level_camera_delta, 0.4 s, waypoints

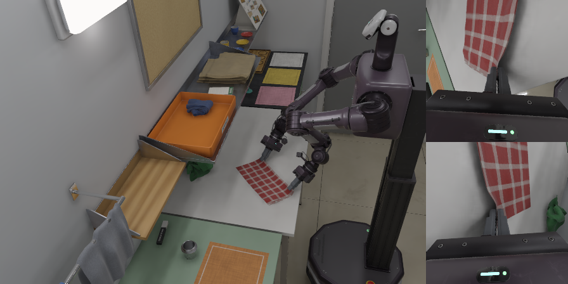R 160 1302 1574, -54 73 -41, -72 -66 -22, 2. L 271 1302 1341, -66 73 -18, 62 66 42, 2. Base. Camera 1324, -5 59 80, 100 8 0

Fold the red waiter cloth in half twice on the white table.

R496496499500500500520 L497497497500500500520 B500500500
